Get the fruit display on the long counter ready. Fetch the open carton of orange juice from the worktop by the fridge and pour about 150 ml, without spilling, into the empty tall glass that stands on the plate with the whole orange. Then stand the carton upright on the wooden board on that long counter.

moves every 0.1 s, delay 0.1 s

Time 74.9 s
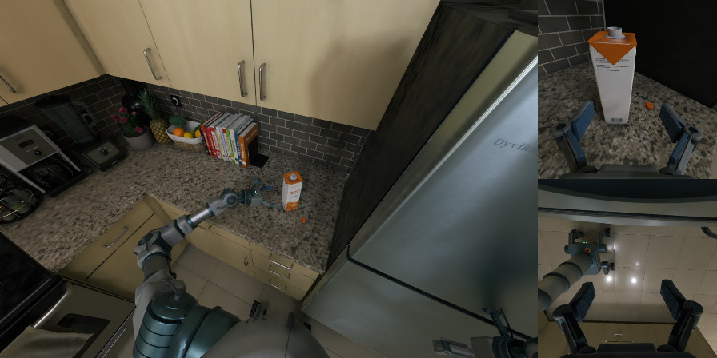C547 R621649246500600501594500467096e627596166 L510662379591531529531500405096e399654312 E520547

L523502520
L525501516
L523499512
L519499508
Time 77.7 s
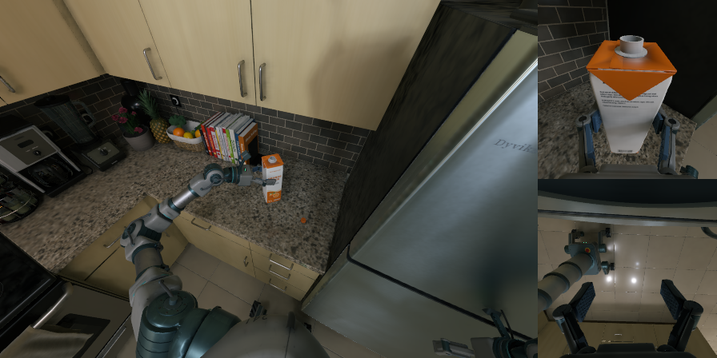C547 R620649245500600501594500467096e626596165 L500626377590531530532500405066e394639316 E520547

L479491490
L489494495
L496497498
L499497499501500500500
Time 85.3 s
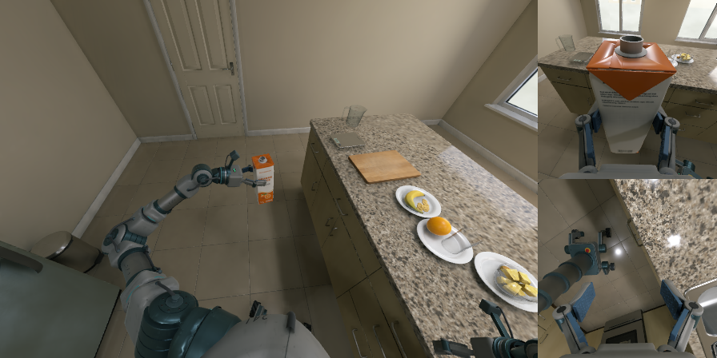C547 R620649245500600501594500467096e626596166 L492624374590531530531500405066e383635306 E520547

B511492473
B506495483
B503498492
B502501494
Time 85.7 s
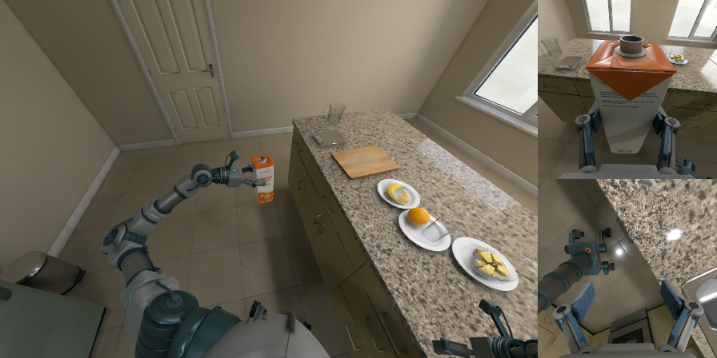C547 R620649245500600501594501467096e625596165 L492624374590531530532500405066e384634308 E520547

B505502488
B510503478
B514505469
B518506460
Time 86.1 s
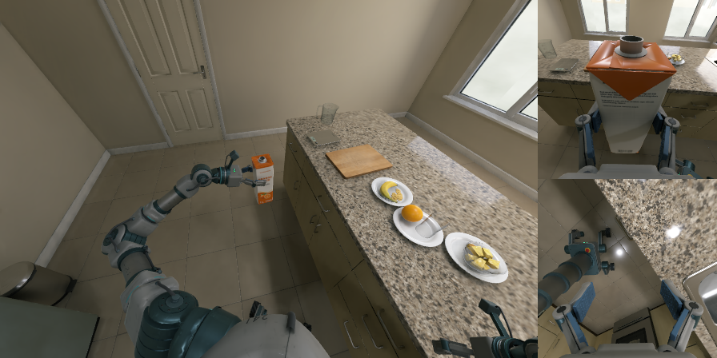C547 R620649246500600501594500467096e628596167 L492624374590531530532500405066e385635308 E520547

B522507451
B526508443
B528509436
B531509431
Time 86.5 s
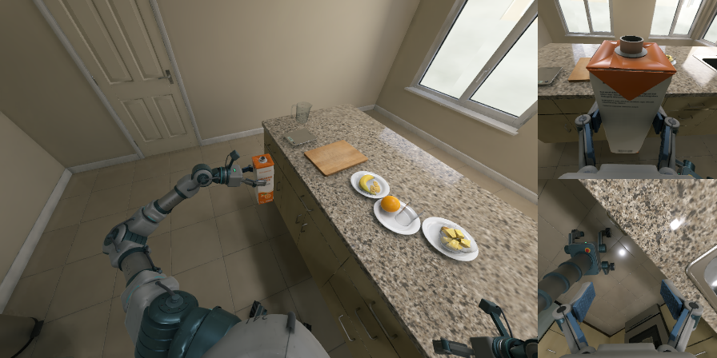C547 R621649246500600501594500467096e628596167 L492624374590531530532500405066e385635305 E520547

B533510426
B535511422
B536511419
B537510418
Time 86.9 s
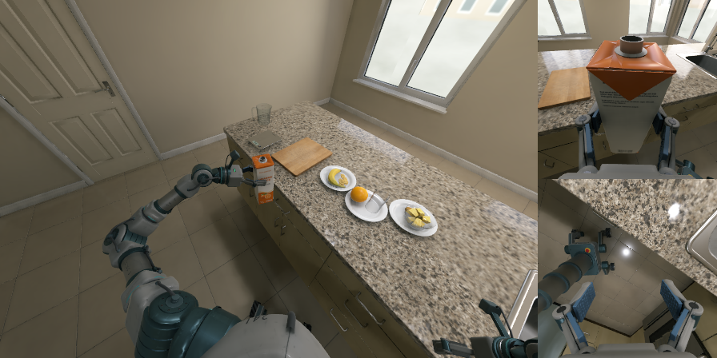C547 R621649246500600501594500467096e629596167 L493624374590531530531500405066e385635304 E520547

B537510418
B536511419
B535511420
B534510424
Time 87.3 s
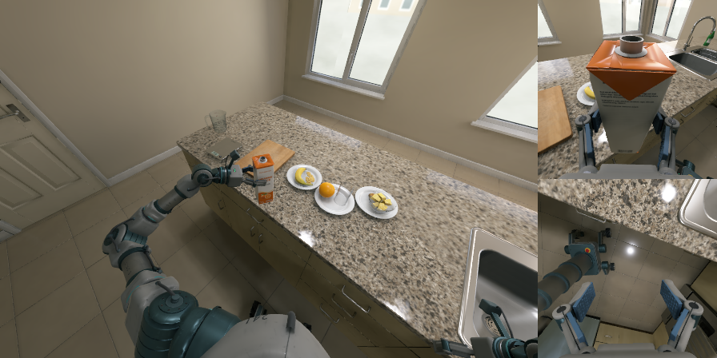C547 R621649245500600501594500467096e629596167 L493624374590531530531500405066e385635303 E520547

B532509429
B529509434
B526508440
B523507448
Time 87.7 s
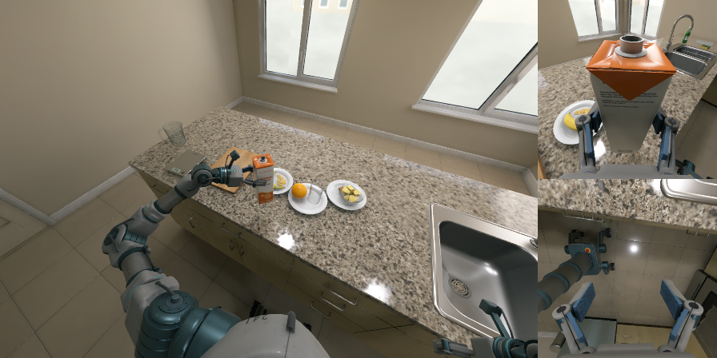C547 R621649245500600501594500467096e629596166 L493624374590531530531500405066e385635304 E520547

B519506457
B515505465
B511504474
B507503484
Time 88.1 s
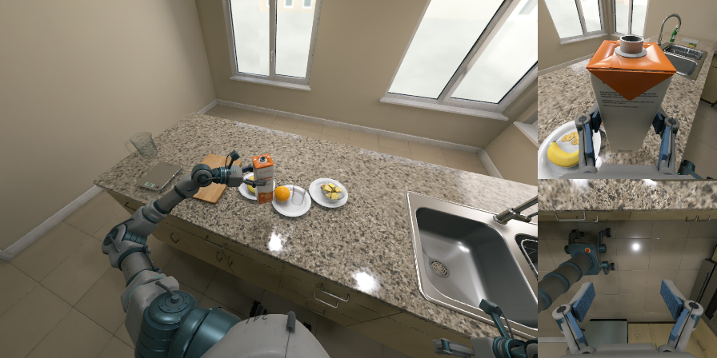C547 R621649245500600501594500467096e627596165 L492624373590531530531500405066e386634307 E520547

hold
hold
hold
hold
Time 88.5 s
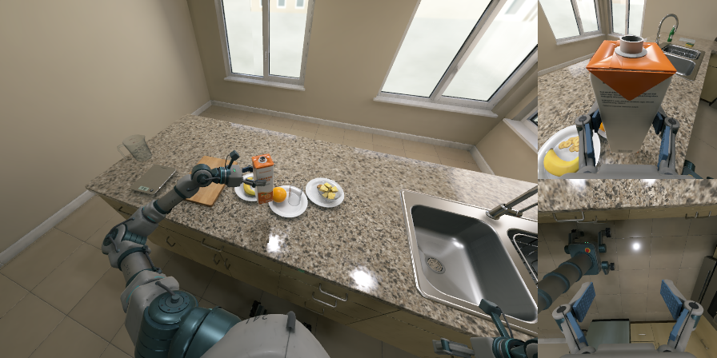C547 R621649245500600501594500467096e627596165 L492624374590531530532500405066e386634309 E520547

hold
hold
hold
hold
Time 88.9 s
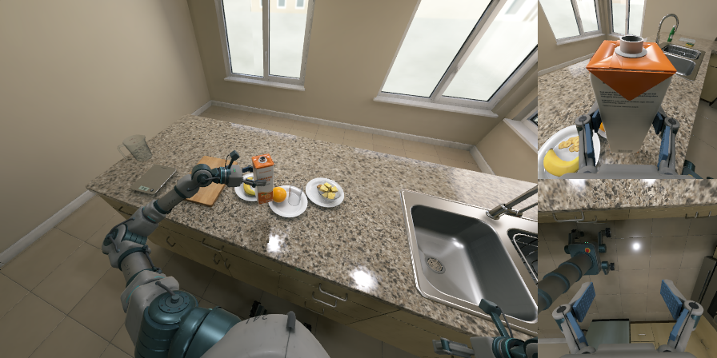C547 R620649246500600501594500467096e627596165 L492624374590531530532500405066e386635309 E520547

L506494509504500500500
L513492522507501501500
L521493533510501502500
L526495538513501503500
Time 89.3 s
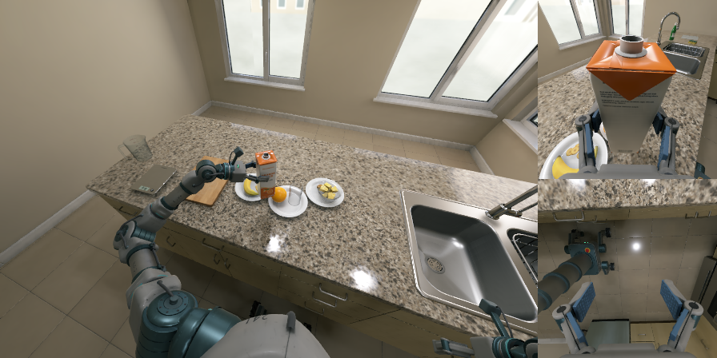C547 R621649246500600501594500467096e627596166 L496623381590531531530507405066e391637314 E520547

L530499539515501503500
L532504538516501503500
L534511535517501503500
L534517531517501504500
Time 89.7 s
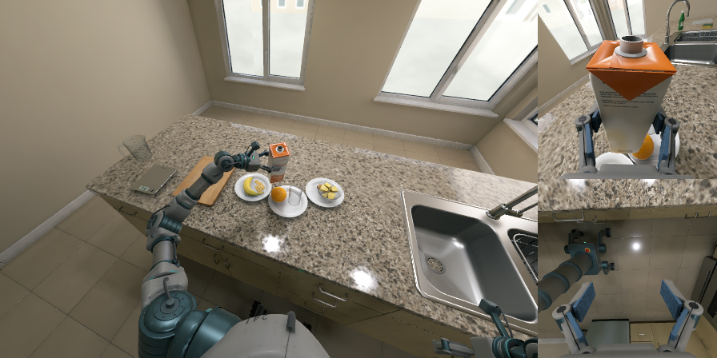C547 R620649246500600501594500467096e627596165 L509625398589529536527529408066e408641325 E520547

L533523526516501504500
L531525521515500503500
L526525515514500503500
L520520510511500502500
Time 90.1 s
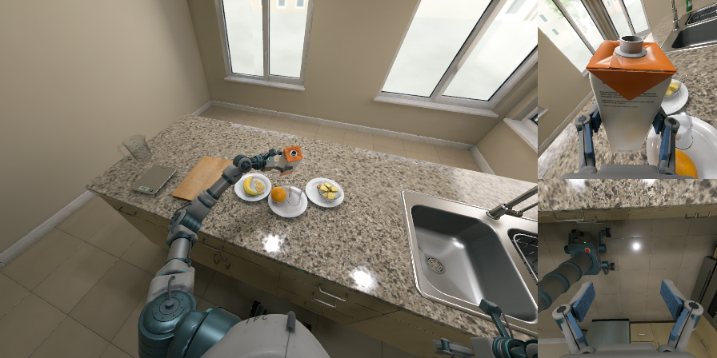C547 R620649245500600501594500467096e626596165 L523636409588526540523551417066e423646330 E520547

L510511504506500501500
hold
hold
hold
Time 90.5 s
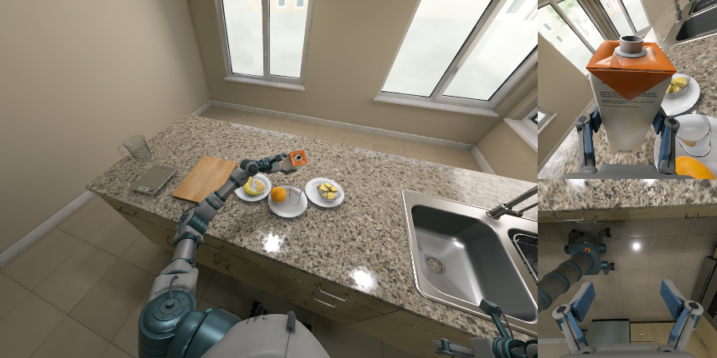C547 R620649245500600501594500467096e626596165 L527641411587525542522556420066e428649331 E520547

hold
L499497499502500500500
L497496500504500500500
L494495501507500501500
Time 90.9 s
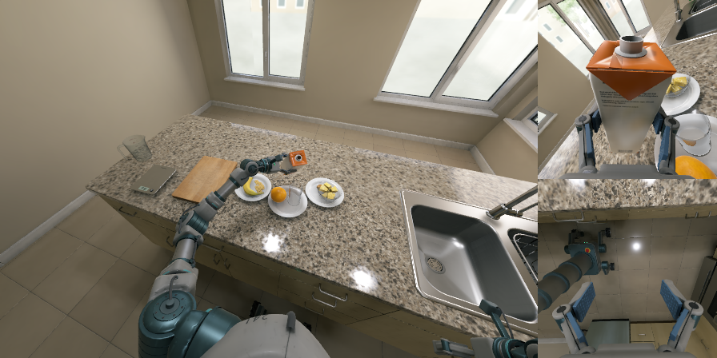C547 R620649245500600501594500467096e626596165 L527641411587525542522557421066e429649331 E520547

L493497503510500502500
L495501504513500503500
L496505506515500503500
L497508506517500503500
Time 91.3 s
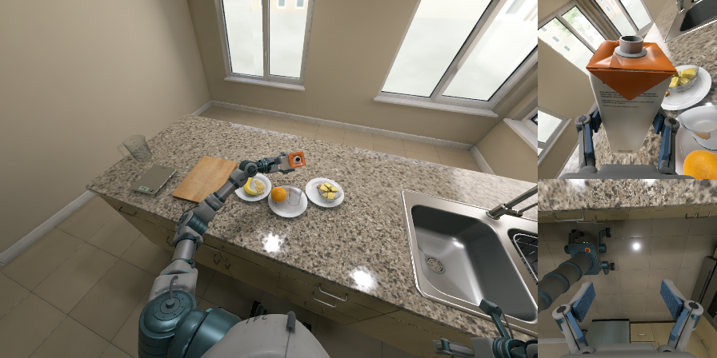C547 R620649245500600501594500467096e626596165 L525642413587522545519567429066e428650331 E520547

L497510506517500504500
L497511505518500504500
L496512505518499504500
L497513504517499504500
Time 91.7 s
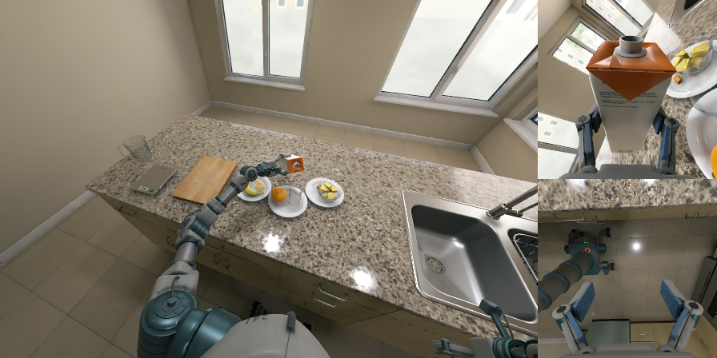C547 R620649245500600501594500467096e626596165 L524648417585515550514586450066e429654329 E520547

L497512503516500504500
L498511501515500503500
L498509500513500502500
L498508500511499502500
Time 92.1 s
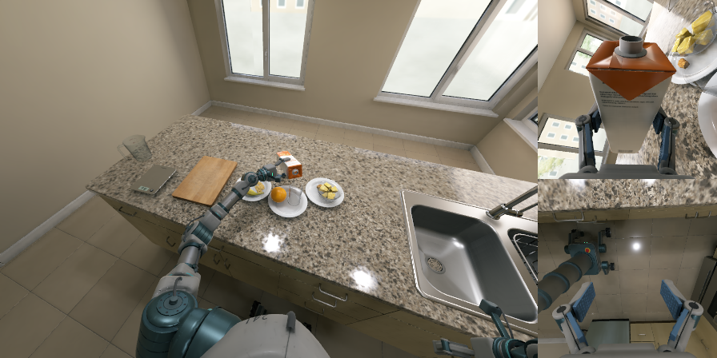C547 R620649245500600501594500467096e626596165 L524654418585509552508595469066e432660326 E520547

L499504500509499502500
L499501499507500502500
L499498499505500501500
L499498498503500500500
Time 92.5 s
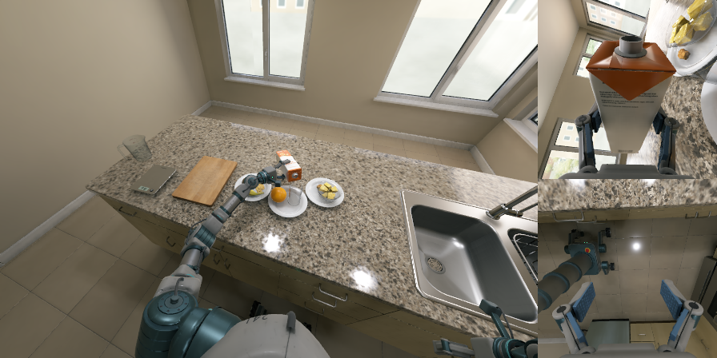C547 R620649245500600501594500467096e626596165 L524657419584507553505598480066e434664324 E520547

hold
L498496498
hold
hold
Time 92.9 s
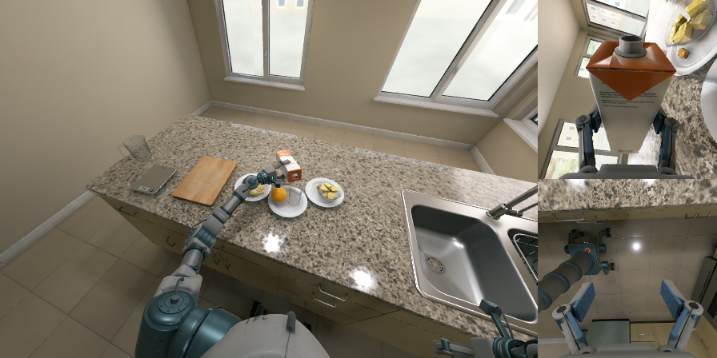C547 R620649245500600501594500467096e626596165 L524658419584506554505598480066e434664324 E520547

hold
hold
hold
hold
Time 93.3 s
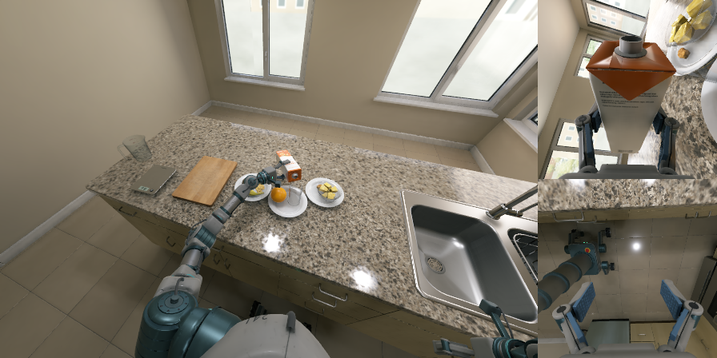C547 R620649245500600501594500467096e626596165 L524658419584506554505598480066e434664324 E520547

hold
hold
hold
L499496498504500500500
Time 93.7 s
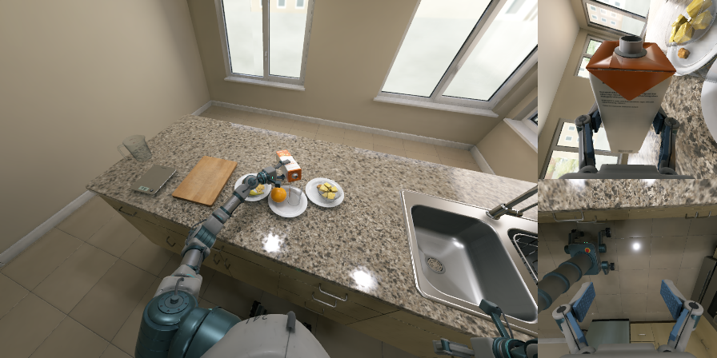C547 R620649245500600501594500467096e626596165 L524658419584506554505598480066e434664324 E520547

L499495498506500501500
L498495498506500501500
L498494499506500501500
hold
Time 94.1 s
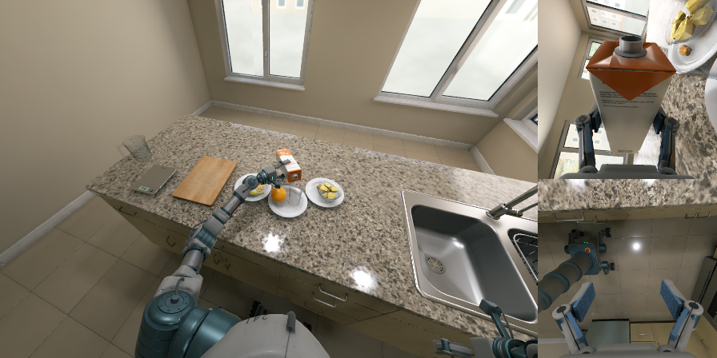C547 R620649245500600501594500467096e626596165 L524657419584504554504599486066e435665323 E520547

hold
hold
hold
hold
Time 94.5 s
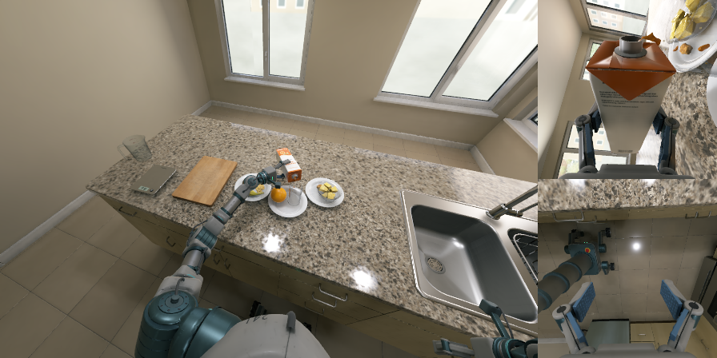C547 R620649245500600501594500467096e626596165 L524657419584504554503599488066e435665323 E520547

hold
hold
hold
hold
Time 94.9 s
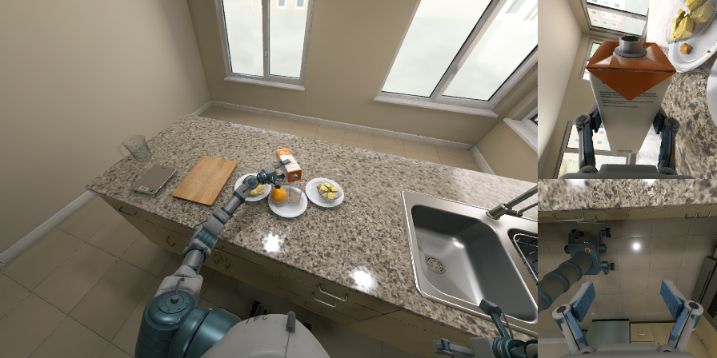C547 R620649245500600501594500467096e626596165 L524657419584504554503599488066e435665323 E520547

hold
L499496498503500500500
L499495498504500500500
L498495498503500500500
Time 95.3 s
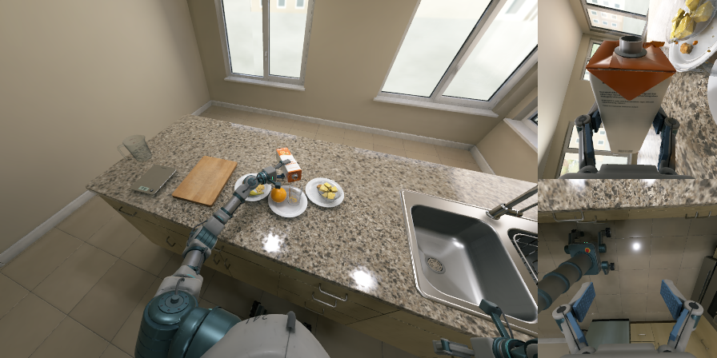C547 R620649245500600501594500467096e626596165 L524657419584503554503599489066e435665323 E520547

L498495498503500500500
L499495498504500500500
L499495498
L499495498502500500500
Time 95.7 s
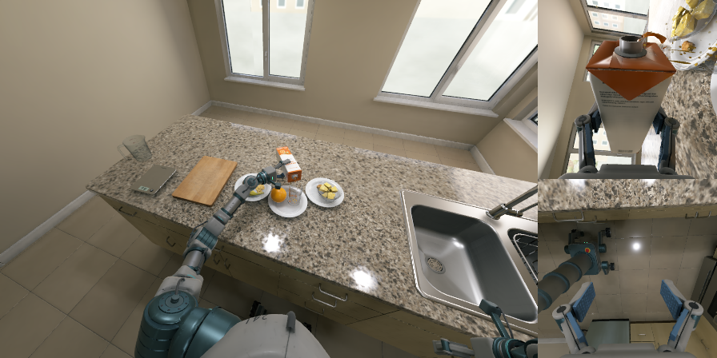C547 R620649245500600501594500467096e626596165 L524656419584502554502600493066e436666323 E520547

hold
hold
hold
hold
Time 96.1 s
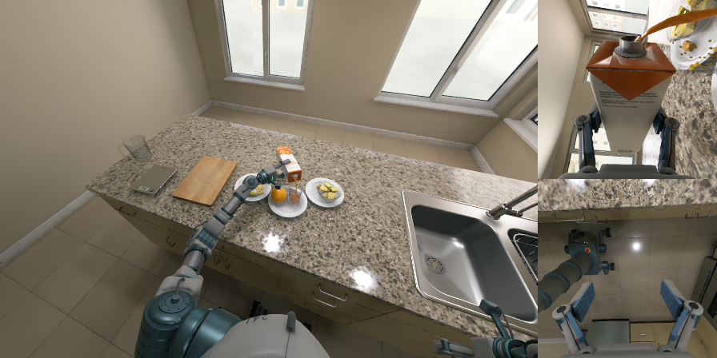C547 R620649245500600501594500467096e626596165 L524656419584502554502600493066e436666323 E520547

hold
hold
hold
hold
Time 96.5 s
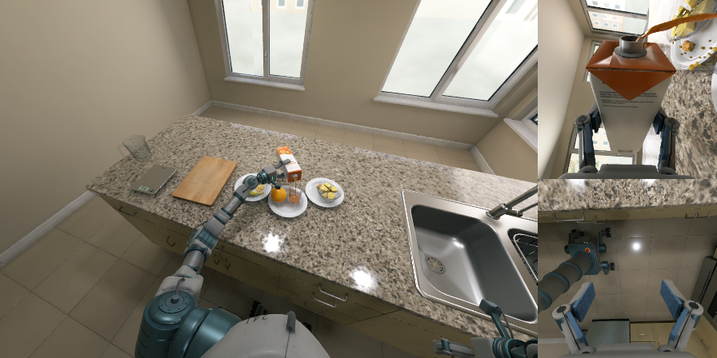C547 R620649245500600501594500467096e626596165 L524656419584502554502600493066e436666323 E520547

hold
hold
L498497499502500500500
hold
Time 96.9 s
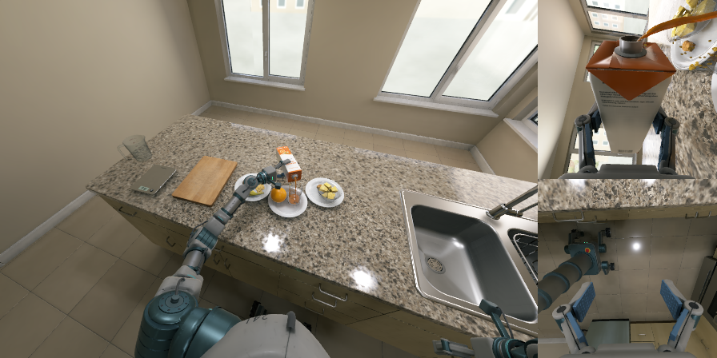C547 R620649245500600501594500467096e626596165 L524656419584502554502600493066e436666323 E520547

L499496498
hold
L499496498502500500500
L498496499
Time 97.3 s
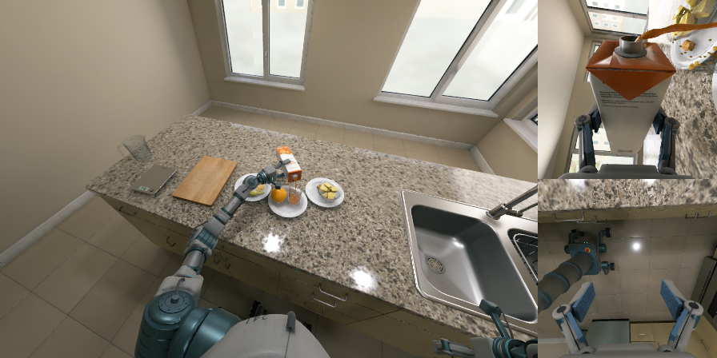C547 R620649245500600501594500467096e626596165 L524656419584502554501600494066e436666323 E520547

L498496499502500500500
hold
L499496498
L499496498502500499500
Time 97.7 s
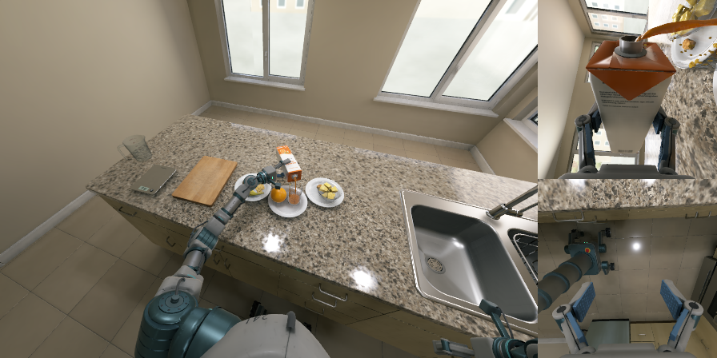C547 R620649245500600501594500467096e626596165 L524656419584502554501600495066e436666323 E520547

hold
L498497498502500500500
hold
L498496498
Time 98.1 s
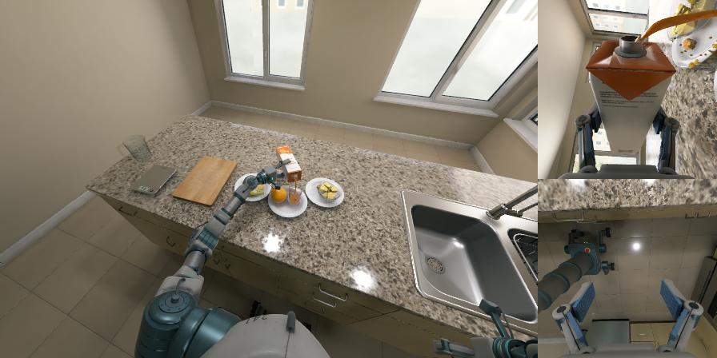C547 R620649245500600501594500467096e626596165 L524656419584501554501600497066e436666323 E520547

hold
hold
hold
hold
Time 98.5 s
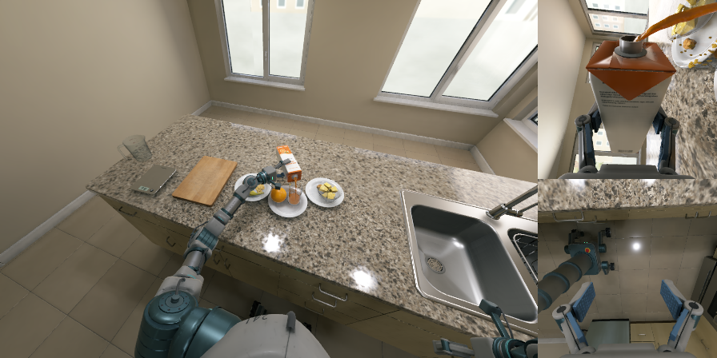C547 R620649245500600501594500467096e626596165 L524655419584501554501600497066e436666323 E520547

hold
L499496498
hold
hold
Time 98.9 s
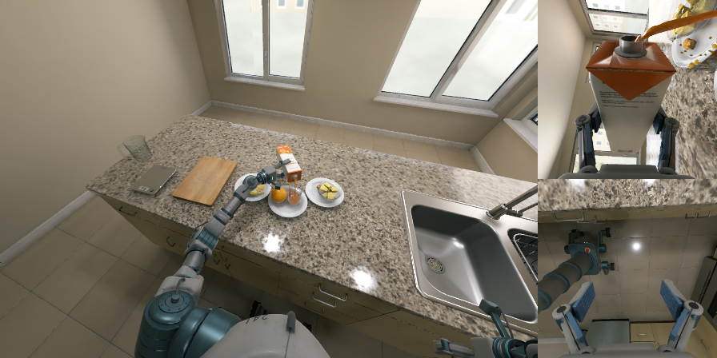C547 R620649245500600501594500467096e626596165 L524655419584501554501600497066e436666323 E520547

L498496498
hold
hold
hold
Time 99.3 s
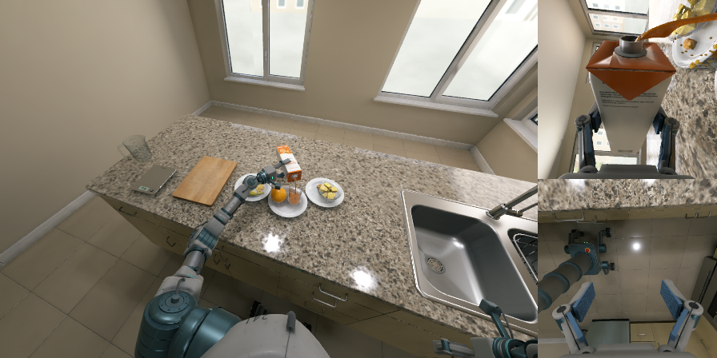C547 R620649245500600501594500467096e626596165 L524655419584501554501600497066e436666323 E520547

hold
hold
hold
hold
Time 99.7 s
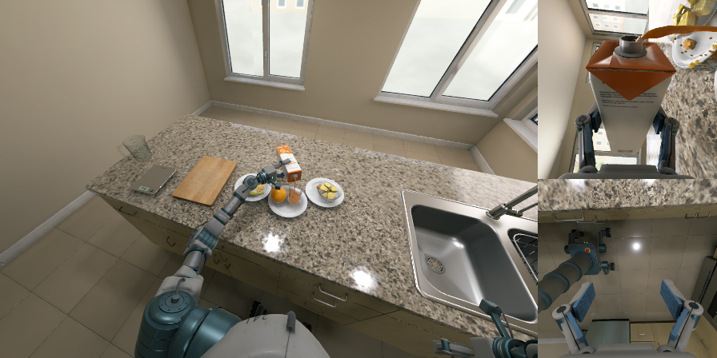C547 R620649245500600501594500467096e626596165 L524655419584501554501600497066e436666323 E520547

hold
L499496498502500500500
hold
L499496499503499500500
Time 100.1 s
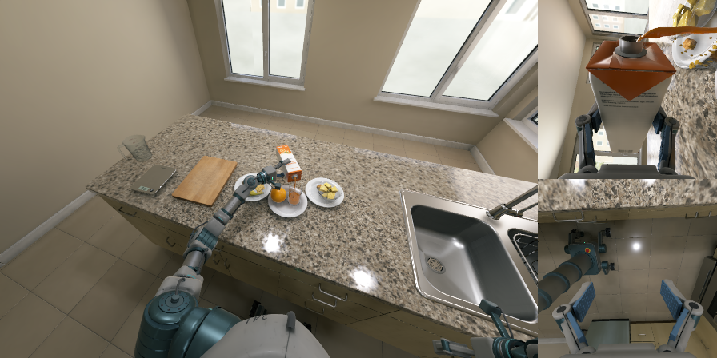C547 R620649245500600501594500467096e626596165 L524655419584501554501600497066e436666323 E520547

L498496499
L498496498
hold
hold
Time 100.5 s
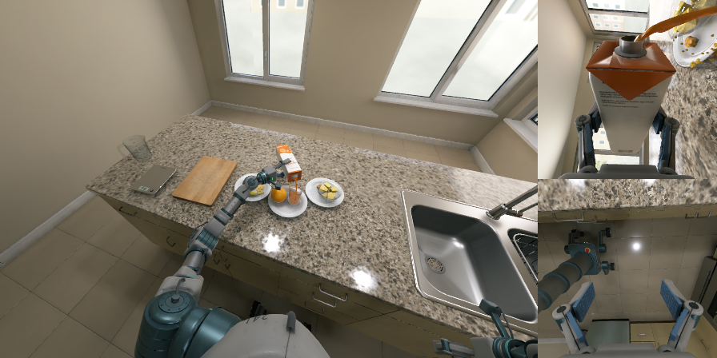C547 R620649245500600501594500467096e626596165 L524655419584500554500600499066e436666322 E520547

hold
hold
hold
hold
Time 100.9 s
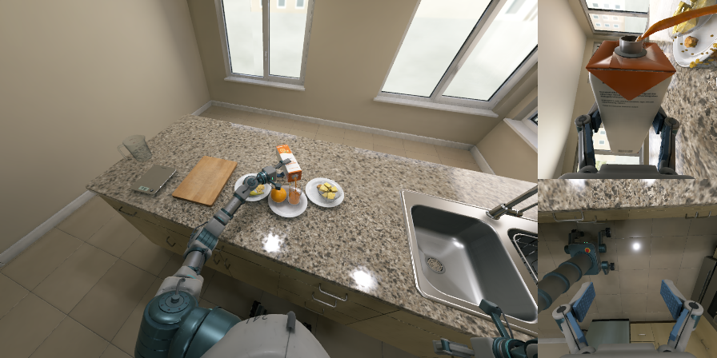C547 R620649245500600501594500467096e626596165 L524655419584500554500600499066e436666322 E520547

hold
hold
hold
hold
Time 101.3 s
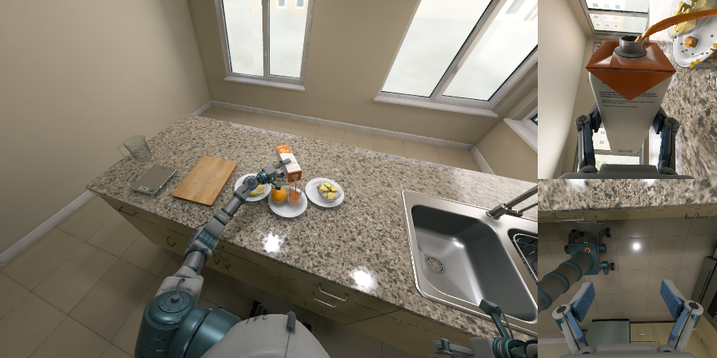C547 R620649245500600501594500467096e626596165 L524655419584500554500600499066e436666322 E520547

hold
hold
L499496498502500500500
hold
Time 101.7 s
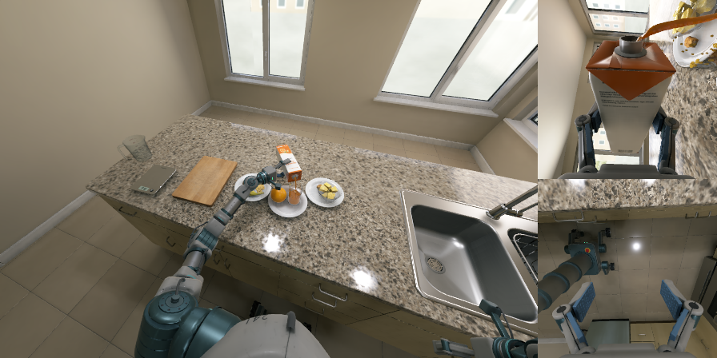C547 R620649245500600501594500467096e626596165 L524655419584500554500600499066e436666322 E520547

hold
L498497499
hold
hold
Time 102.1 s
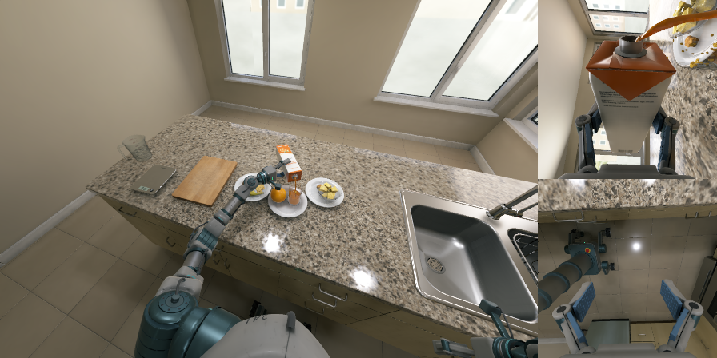C547 R620649245500600501594500467096e626596165 L524655419584500554500600500066e436666322 E520547

L499496498502500500500
hold
hold
L498498499500500499500
